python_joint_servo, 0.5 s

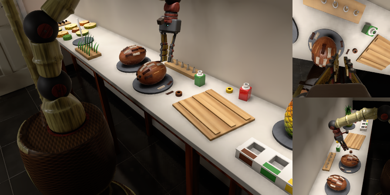R joints -8 6 41 68 -8 83 -19, 559 34 1005, -28 -17 -94, 48 -88 2, 19. Torso joints 126. Base. Camera 40 -921 1510, 31 77 -55, 89 -44 -11
arm.servo_j([-0.133, 0.098, 0.714, 1.185, -0.135, 1.447, -0.324])
arm.gripper.move(0.019)
torso.move(0.126)
base.move(0.000, 0.000, 0.000)

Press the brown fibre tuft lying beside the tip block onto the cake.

arm.servo_j([-0.228, 0.220, 0.664, 1.096, -0.068, 1.561, 0.035])
